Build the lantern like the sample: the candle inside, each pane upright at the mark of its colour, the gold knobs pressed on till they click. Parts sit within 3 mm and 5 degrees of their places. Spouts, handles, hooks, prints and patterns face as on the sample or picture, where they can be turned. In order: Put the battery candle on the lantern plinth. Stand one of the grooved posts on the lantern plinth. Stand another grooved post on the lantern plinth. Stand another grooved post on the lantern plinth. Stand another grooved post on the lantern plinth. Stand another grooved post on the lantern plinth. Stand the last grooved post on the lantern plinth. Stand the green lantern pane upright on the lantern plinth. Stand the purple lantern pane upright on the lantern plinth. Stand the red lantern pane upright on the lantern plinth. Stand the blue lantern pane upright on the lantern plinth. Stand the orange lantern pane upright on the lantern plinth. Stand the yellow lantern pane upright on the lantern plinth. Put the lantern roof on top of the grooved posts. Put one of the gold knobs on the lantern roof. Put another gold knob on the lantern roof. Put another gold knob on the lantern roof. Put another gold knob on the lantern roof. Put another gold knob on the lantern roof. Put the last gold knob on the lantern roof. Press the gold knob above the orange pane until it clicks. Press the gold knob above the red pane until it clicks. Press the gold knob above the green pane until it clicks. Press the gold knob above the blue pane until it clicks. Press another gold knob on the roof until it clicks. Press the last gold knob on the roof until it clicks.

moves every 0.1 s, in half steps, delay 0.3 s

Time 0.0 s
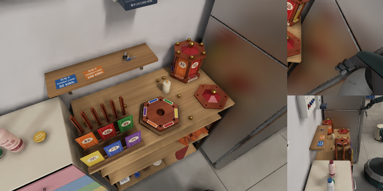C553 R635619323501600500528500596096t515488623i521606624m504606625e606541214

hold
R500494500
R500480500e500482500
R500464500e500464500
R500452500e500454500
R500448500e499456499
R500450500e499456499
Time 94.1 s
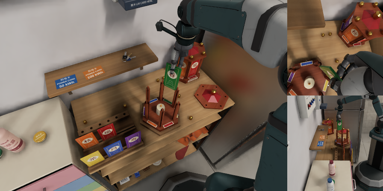C553 R528612361472580446537560571000t520560615i523570598m505572604e558533284

R500550500
R500568500
R499572499
R499576499
R499576501
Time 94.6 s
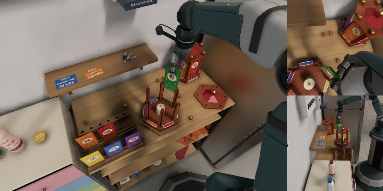C553 R528617361472580446537560571000t520560615i523570598m505572604e557533285

R500572500
R499564499
R499546499
R500530500
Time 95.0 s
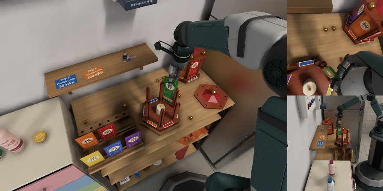C553 R527633361472580446537560571000t520560615i523570598m505572604e556536290

R500514500
hold
hold
hold
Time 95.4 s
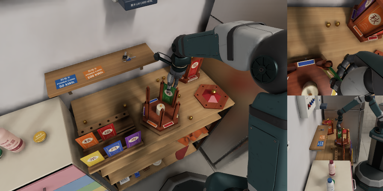C553 R527643361472580446537560571000t520560615i523570598m505572604e555538294

Rt497488506i500499500
hold
Rt496488506i500501500m500501500
Rt497488505i500501500m500501500
Rt498492503
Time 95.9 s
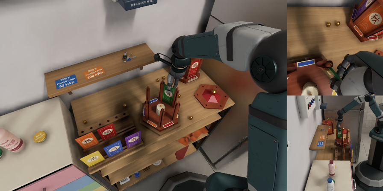C553 R527644361472580447537560571000t520558616i523570598m505571604e555539294

hold
Rt500499500
hold
hold
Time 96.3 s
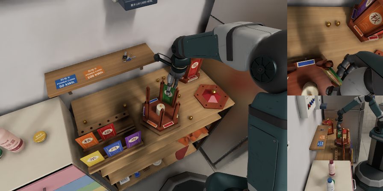C553 R527644361472580447537560571014t516542623i523570598m505572604e555539294

R503498503
R504494504
R503474503
R500452500
R495440494500498500500
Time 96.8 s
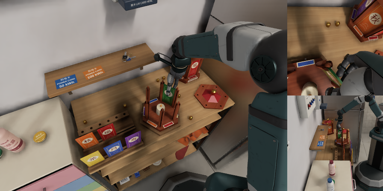C553 R528644362472580447537560571015t516541624i523570598m505572604e555539294

R488440487500492500500
R474446467500482500500
R459454445499472499500
R451468431499466499500
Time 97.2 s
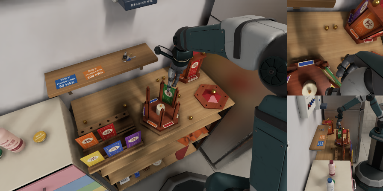C553 R527634361473580446536560571015t516541624i523570598m505572604e556536291

R450480426500462500500
R451490425500460500500
R454496428500460500500
R454502431499460499500
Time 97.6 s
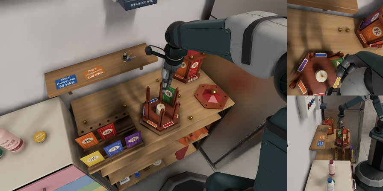C553 R519626350484580442521560577015t516541624i523570598m505572604e555532282

R455506435499462499500
R455510435500462500500
R457514434500460500500
R455522435500460500500
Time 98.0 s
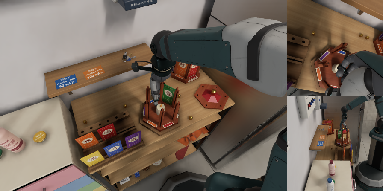C553 R510625334502580440498560580015t516541624i523570598m505572604e554529273

R455528438500462500500
R452536441500462500500
R452540441500464500500
R460540452500472500500
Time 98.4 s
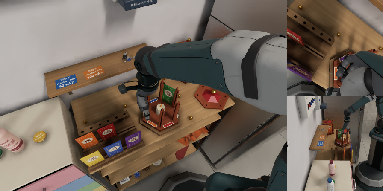C553 R501629321519580443475560576015t516541624i523570598m505572604e551528269

R470532468500480500500
R485520484
R495508494
hold
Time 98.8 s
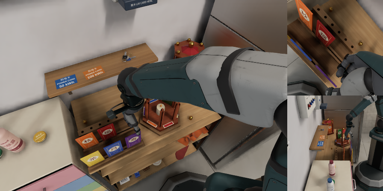C553 R493637310532580449458560568015t516541624i523570598m505572604e546529268

hold
R500514500
R499530499
R499540499
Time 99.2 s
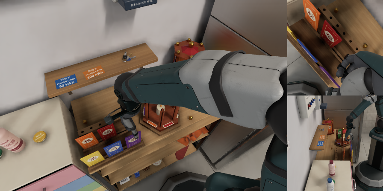C553 R491638309533580449457560567015t516541624i523570598m505572604e545530269

R500540500
R500536500
R500530500
R500518500
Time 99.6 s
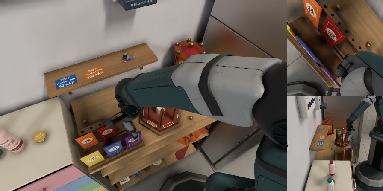C553 R491644309533580449457560567015t516541624i523570598m505572604e542531271

hold
hold
hold
Rt503512495
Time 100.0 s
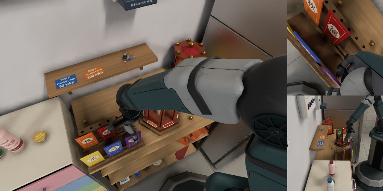C553 R491650309533580449457560567015t516541624i523570598m505572604e540533273

hold
Rt502512495
Rt502511494
Rt502511493
Rt503511493
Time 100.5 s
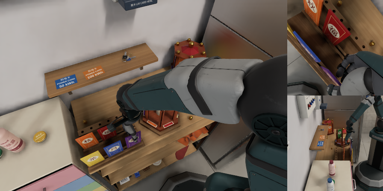C553 R491650309533580449457560567006t518550620i523570598m505572604e540533273

Rt503510492
Rt502510492
Rt502510493i500499500m500499500
hold
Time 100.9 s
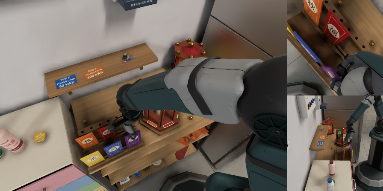C553 R491650309533580449457560567000t519559615i523571598m505572604e540533273

hold
R500478500
R501452501500498500500
R503434509500492500500
R507430519500486500500
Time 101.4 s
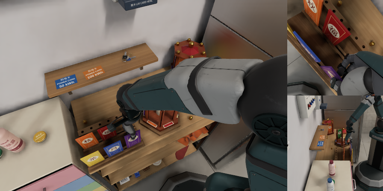C553 R491649309533580449457560567000t520560614i523571598m505573604e540533273

R509424533500476500500
R512420541500466500500
R511424544500462500500
R512434541500460500500
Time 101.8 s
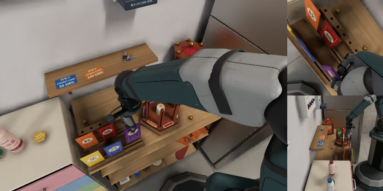C553 R492636311536580452452560564000t520560614i523571598m505573604e545530269

R512442539500460500500
R510446537500460500500
R510448537500460500500
R512450539499460499500
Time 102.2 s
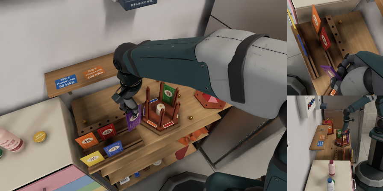C553 R495621321548580464436560549000t520560614i523571598m505573604e548529268

R514452541499460499500
R516454546500460500500
R521456554500460500500
R527462563500462500500
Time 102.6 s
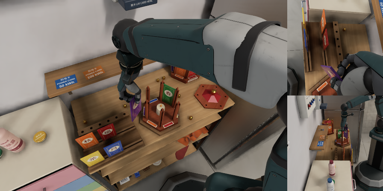C553 R498610329556580479425560528000t520560614i523571598m505573604e548529270

R530478573500466500500
R533494579500472500500
R529510566500482500500
R523518547500490500500
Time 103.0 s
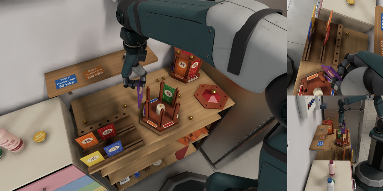C553 R503602342560580496420560507000t520560614i523571598m505573604e548531274

R511514523
R503506509
hold
hold
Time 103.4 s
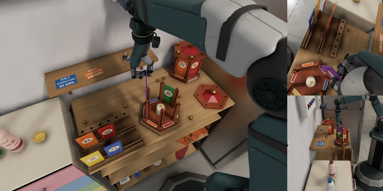C553 R508604354560580503420560497000t520560614i523571598m505573604e546534282

R500500500500498500500
R500504500500496500500
R500508500500496500500
R500512500
R500512500500498500500
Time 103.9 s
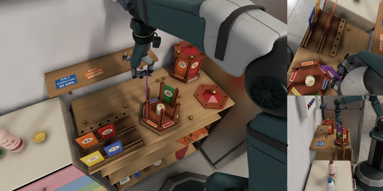C553 R508604355560580503420560496000t520560614i523571598m505573604e546534283

R500512500
R500512500
R500512500
R500512500
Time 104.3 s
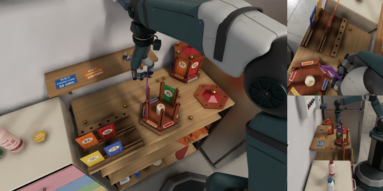C553 R508606355560580504420560495000t520560614i523571598m505573604e546534283

R500512500
R500510500
R500510500
R500512500
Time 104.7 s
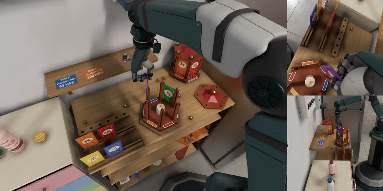C553 R508609355560580504420560495000t520560614i523571598m505573604e546535283

R500512500
R500508500
hold
hold
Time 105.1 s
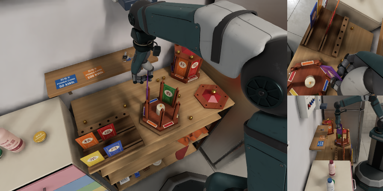C553 R508611355560580504420560495000t520560614i523571598m505573604e546535283

R500524500
R500550500
R499568499
R499574499
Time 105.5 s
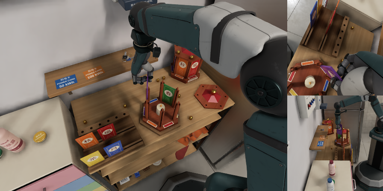C553 R508612355560580504420560495000t520560614i523571598m505573604e545535284

R499576499
R500576500
R500570500
R500564500
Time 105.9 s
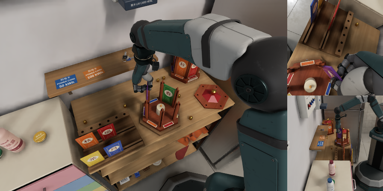C553 R508627355560580504420560495000t520560614i523571598m505573604e544537286

R499548499
R499530499
R500514500
hold
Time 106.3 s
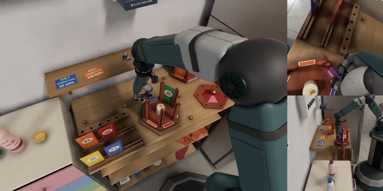C553 R508641355560580504420560495000t520560614i523571598m505573604e541540291

hold
Rt498490506i500499500m500499500
Rt497488506m500499500
Rt497488506m500501500
Rt497488505i500501500m500501500
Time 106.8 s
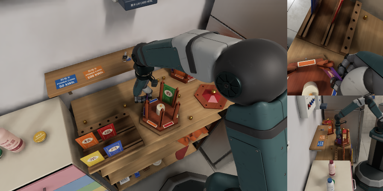C553 R508644355560580504420560495000t520560614i523571598m505573604e540541292

Rt498491504
hold
hold
hold
